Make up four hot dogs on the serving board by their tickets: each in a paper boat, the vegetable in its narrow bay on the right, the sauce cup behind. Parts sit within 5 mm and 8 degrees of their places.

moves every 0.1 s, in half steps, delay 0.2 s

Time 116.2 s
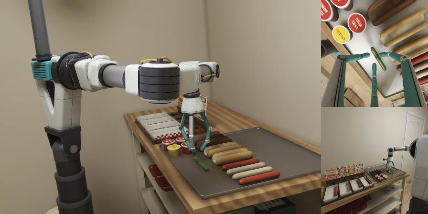C513 R521605540500600500571500430034t500477699i520512700m480511700e494524456

R497542501
R497544501
R496540500
R496532499
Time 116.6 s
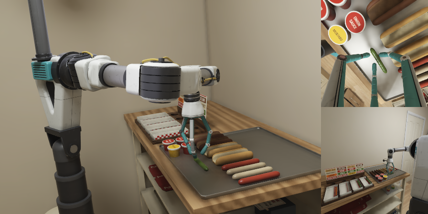C513 R521611540500600500571500430034t500477699i520512700m480511700e495524457

R496520500
hold
R497502501
hold
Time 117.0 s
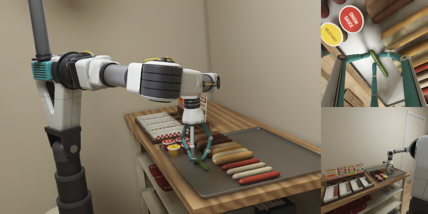C513 R521615540500600500571500430034t500477699i520512700m480511700e495524457

hold
Rt500505500i495497500m505497500
Rt500510500i491495500m510495500
Rt500504499i495497498m506497498
Rt500501500i499500500m502499500
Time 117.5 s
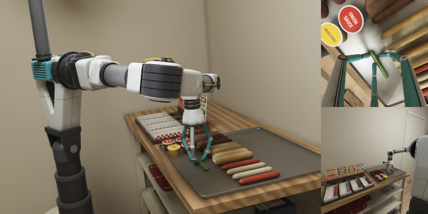C513 R521615540500600500571500430024t500482699i516509700m484509700e495524457

Rt500501500i498499500m502500500
Rt500506499i492496498m507496498
Rt500508498i489494497m510495497
Ri489494496
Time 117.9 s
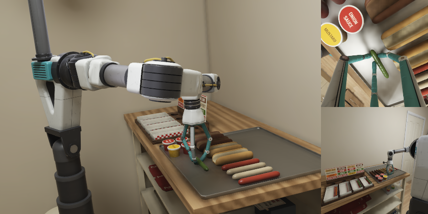C513 R521615540500600500571500430020t500484699i516509700m486507700e495524457

R497492501i489493496m507499498
R496482500i490493497
R496466500m506501499
R496452500
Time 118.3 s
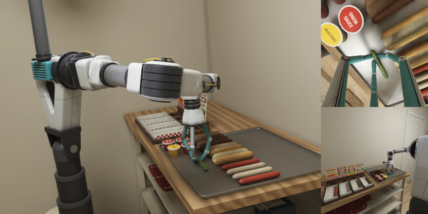C513 R521615540500600500571500430016t500487699i515509700m489504698e495524457

R497442501
R498438499
R498448499
R497466501t500503499i490492496m507501498
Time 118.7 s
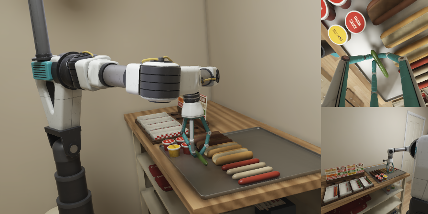C513 R521607540500600500571500430016t500487698i515509700m489505699e494524456

hold
hold
Ri489495496m506497497
hold
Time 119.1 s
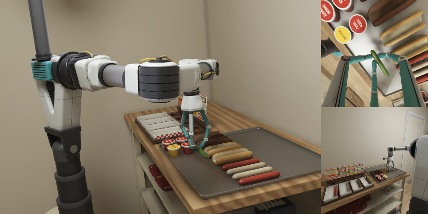C513 R521603540500600500571500430016t500487698i516508700m490505699e494523456

R497494503
R493482512
R490468531t500504499i491493497m507500499
R484464560501504498500
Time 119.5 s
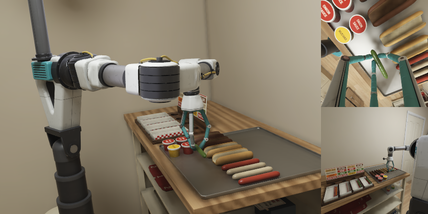C513 R521602541500600500571500430015t500487698i515509700m490503698e494523456

R475468587501512498500
R471478609501524498500
R467486620503534497500
R466492624506542496500e576478598
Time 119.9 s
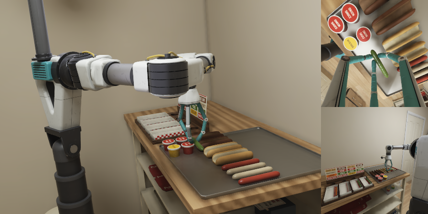C513 R518597552501600500567500426015t500487698i516509700m490504698e503521465

R464494621506546496500e570478602
R465494619506548496500e564476608
R467496620506550496500e556478611
R467496620508550497500e549480613
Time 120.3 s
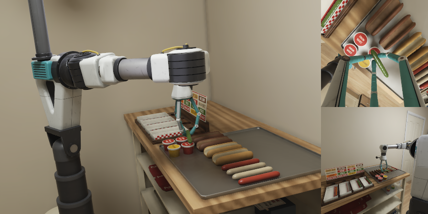C513 R513597572503600502547500412015t500487698i516509700m490504698e516518483

R467496620508550497500e543482617
R466496618506548496500e537486621
R468496618506548496500m507501498e530488623
R467496620506548496500e524490629
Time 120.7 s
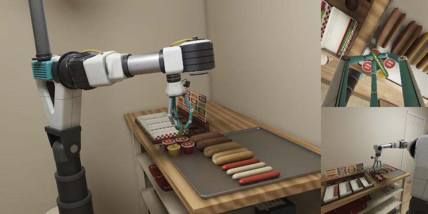C513 R509596592506600504522503402015t500487698i516509700m490504698e524514504

R467496620506550496500e515490630
R467494620507550494500i489494496m505498498e508490629
R465496619507550494500e500492629
R467494620507548494500e494494624
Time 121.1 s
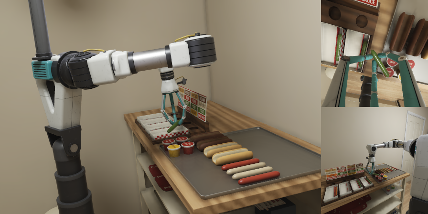C513 R505596611510599504494505400015t500487698i516509700m490504698e528512526

R466496618506548496500e486496627
R468496618506548496500i491494497m507500498e479496623
R467494620508548497500
R467496620508548497500
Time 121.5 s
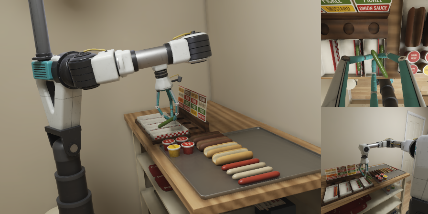C513 R500596631513599504468508406014t500487698i515509700m490503698e526511548

R467496620507548494500
R466498622507546494500
R466500624506544496500
R467508616506534496500
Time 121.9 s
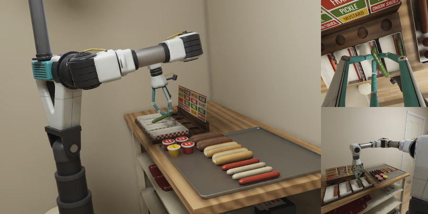C513 R496595650517599503444512418014t500488698i515509700m490503698e519511568

R472516601505524498500i491493496m506501498
R479526571
R487528544503506499500
R494524521
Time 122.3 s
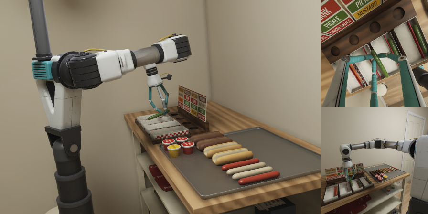C513 R491598668518598502432514428015t500488698i516509700m491504698e511513584

R496516509
R497508503i489494497m505499499
hold
R496500500
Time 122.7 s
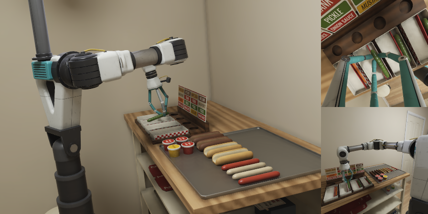C513 R491601670519598502431515429015t500488698i516509700m491504698e509515587

hold
Rm507499498
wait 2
R497512501498496499500
R497524503497492501500
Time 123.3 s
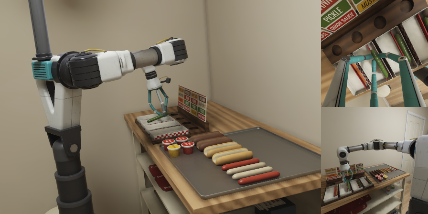C513 R491602671519598502431515429014t500488698i515509700m490503698e509516587

R497534503
R497530503
R496520500i491493496m507500498
hold
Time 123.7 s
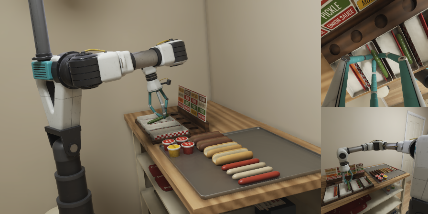C513 R491606671518598502433514427014t500488698i515509700m490503698e508518588

hold
R498498499
hold
hold
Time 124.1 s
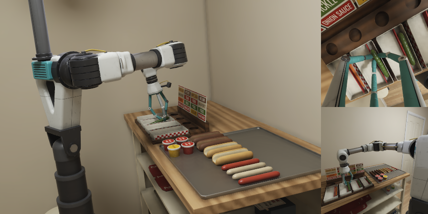C513 R491608671518598502434514427014t500488698i516509700m491504698e508519588

hold
Rt500503499i492495497m505500498
Rt500501499i497498499m502500499
Rt500499500i501500500m499500500
Rt500498500i501501500m499501500
Rt500498500i501501500m498501500
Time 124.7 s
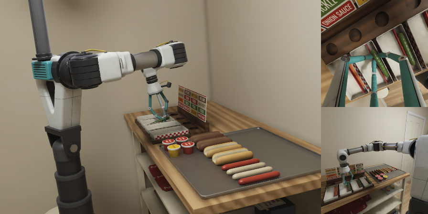C513 R491608671518598502433514427016t500487698i517509700m490503698e508519588

Rt500497500i501501500m498502500
Rt500494501i504502500m494505501
Rt500493501i504502500m492506501
Ri502501500m493505501
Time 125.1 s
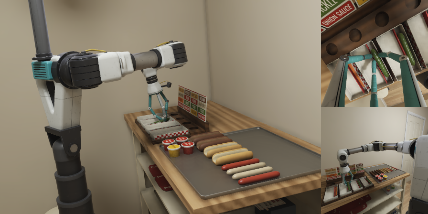C513 R491608671518598502433514427023t500483699i519511700m487506699e508519588

Rt500497500i499500499
R496496499
R496482499m499501500
R493464495
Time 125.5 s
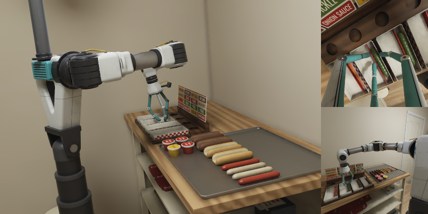C513 R491608671518598502433514427033t500477699i520512699m480511699e508519588

R484446485500500506500
R472438472498502512500
R462440460498504523500
R458448452496506528500
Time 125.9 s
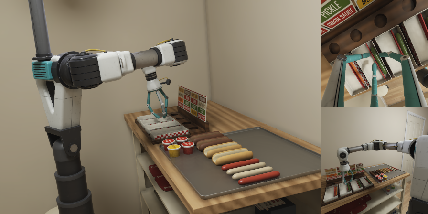C513 R489601669516599502433512427034t500477699i520512699m479511699e510516586

R463460458497504525500
R470474465497502518500
R476484478
R483492487
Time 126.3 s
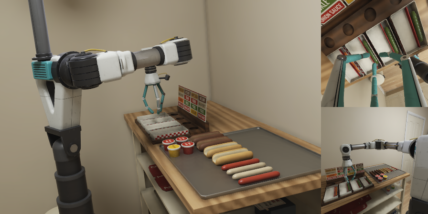C513 R482594662502600500430502428034t500477699i520512699m479511699e514515580

R489494494e501492496
Re501492496
R496496499
hold
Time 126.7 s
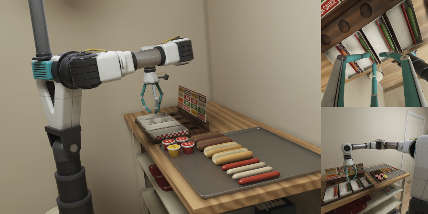C513 R480593660500600500430500428034t500477699i520512699m479511699e514514579

hold
hold
B501501500
B505508500
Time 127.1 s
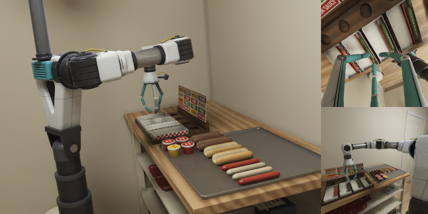C513 R480593660500600500430500428034t500477699i520512699m479511699e514514579

B512521500
B519535500
B524545501
R487500512498500499500 B526548501
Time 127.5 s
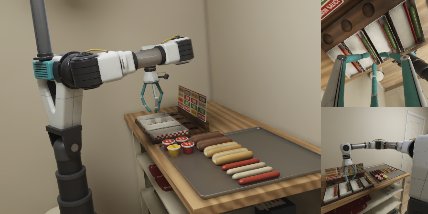C513 R479593667500600501430500428034t500477699i520512699m479511699e512514588

B525545501
B521535500
B513520500
hold
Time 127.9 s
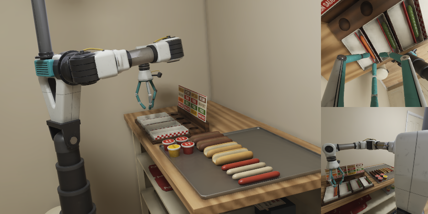C513 R470593691501600499431500428034t500477699i520512699m479511699e505514609

hold
hold
hold
hold
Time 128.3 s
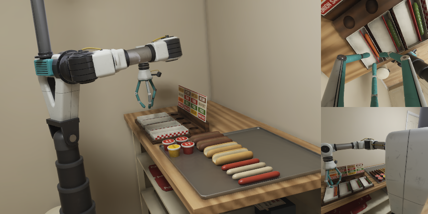C513 R473593690500600500430500428034t500477699i520512699m479511699e507514608

hold
hold
hold
hold
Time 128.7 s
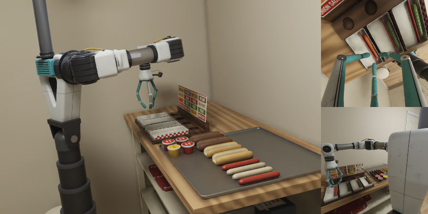C513 R472593691500600500431500428034t500477699i520512699m479511699e506514610

hold
hold
hold
hold
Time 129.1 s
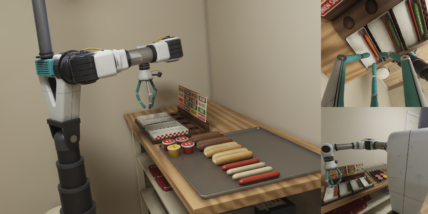C513 R472593691500600500431500428034t500477699i520512699m479511699e506514609

R503488486t500495500i504503500m496503500
R511480472t500489500i509505500m491506500
R524478447t500485500i513508500m487508500
R537484426t500483500i515508500m486508500
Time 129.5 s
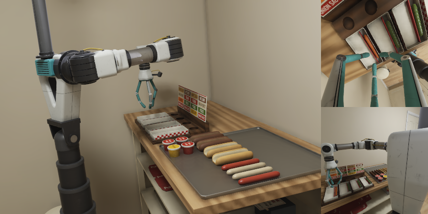C513 R473592690500600500430500428044t500471699i524514699m475514700e507514608

R549494405t500486500i513507500m488507500
R557500389
R561504380500500500500
R563506374
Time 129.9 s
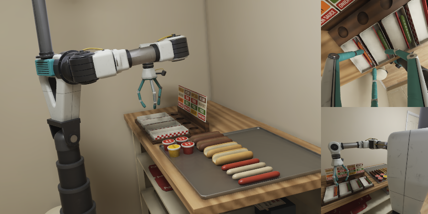C513 R480591676500600500430500428081t500453699i541523699m460523700e514513594

R563508374
R563508374
R563508374500500500500e512504357
R563506374
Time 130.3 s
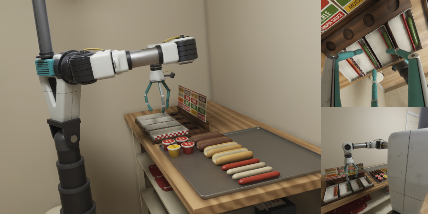C513 R491592656500600501430501428083t500452699i541524699m459524700e519515571

R563506374
R563506374
R565508375
R565508375500502500500
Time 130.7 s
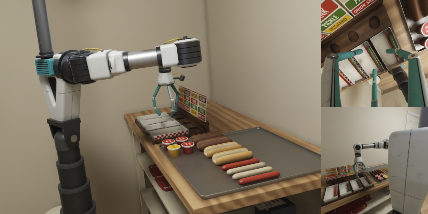C513 R502594635500600501430501428083t500452699i541524699m459524700e519516547

R563506374
R563506374
R563506374
R563508374
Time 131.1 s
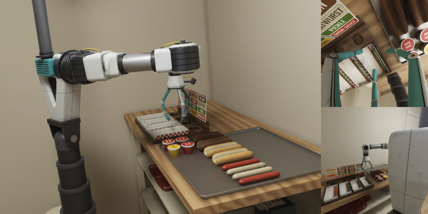C513 R512595615500600502430501429083t500452699i541524699m459524700e513518525

R565508375500500500500
R565506375
R565506375
R563506374
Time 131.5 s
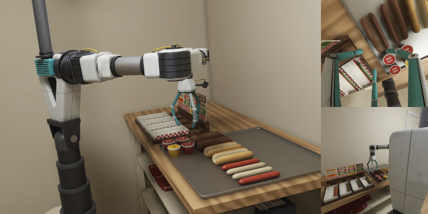C513 R523597594499600502430501429083t500452699i541524699m459524700e503520506

R563506374
R563506374e438510432
R563506374500500500500
R563508374
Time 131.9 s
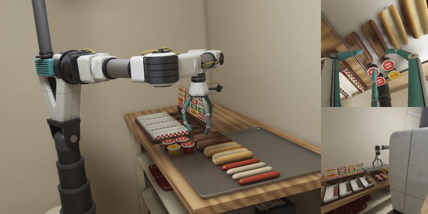C513 R534598574499600502430501429083t500452699i541524699m459524700e493521493

R564506377
R561508378
R555510388
R548514403
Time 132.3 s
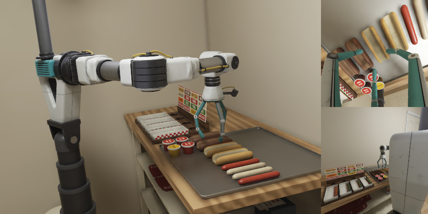C513 R545600554499600503430501429083t500452699i541524699m459524700e485521486

R536516428
R523516451
R513514473
R506508485
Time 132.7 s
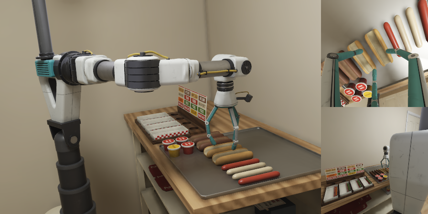C513 R552603540499600503430501429083t500452699i541524699m459524700e482521484

R502504494
Re499518497
Re499518497
Re499518497
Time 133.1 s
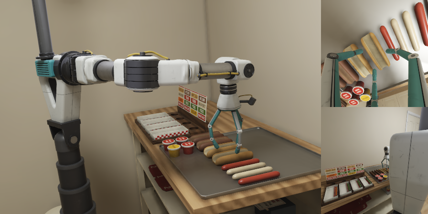C513 R553604538499600503430501429083t500452699i541524699m459524700e482521483

Re499516497
Re498516499
Re498516499
Re498516499
Re498516499
Re498516499
Re498516499
Re498516499
Re498514499
Re498514499
Re498514499
Re498514499
Re498514499
Re498514499
Re498514499
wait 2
R497508501
R497520501
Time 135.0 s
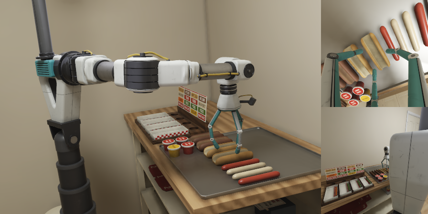C513 R553604538499600502430501429083t500452699i541524699m459524700e482521483

R497528501
R497530501
R497526501503500499500
R496522500
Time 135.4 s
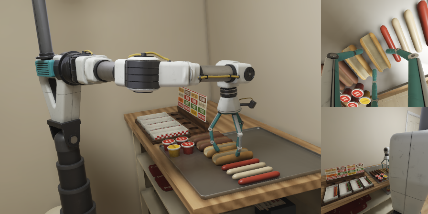C513 R553608538499600502430501429083t500452699i541524699m459524700e482521484

R496514499
R496506499
hold
hold
